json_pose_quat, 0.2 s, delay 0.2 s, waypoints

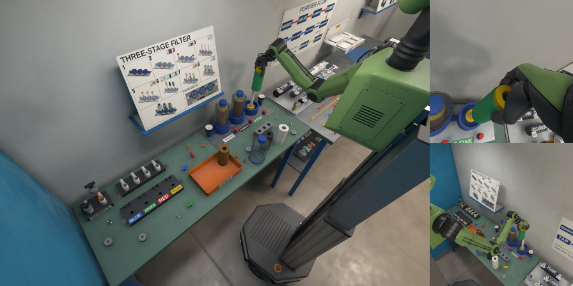R 586 -359 315, -1 0 -100, 76 -64 -1, 48, tips 15 16 124, 24 79 125, 6 80 126, -10 43 55. Base. Camera 108 692 1010, 38 -52 -77, -78 -62 3
{"arm": {"position": [0.586, -0.359, 0.315], "rotation": [0.003, -0.907, -0.422, 0.002], "gripper": 0.048, "thumb": [0.015, 0.016, 0.124], "index": [0.024, 0.079, 0.125], "middle": [0.006, 0.080, 0.126], "ring": [-0.010, 0.043, 0.055]}, "base": [0.000, 0.000, 0.000]}

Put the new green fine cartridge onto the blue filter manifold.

{"arm": {"position": [0.603, -0.375, 0.321], "rotation": [-0.001, -0.910, -0.415, 0.001], "gripper": 0.034, "thumb": [0.017, 0.044, 0.117], "index": [0.022, 0.064, 0.123], "middle": [0.006, 0.065, 0.121]}}
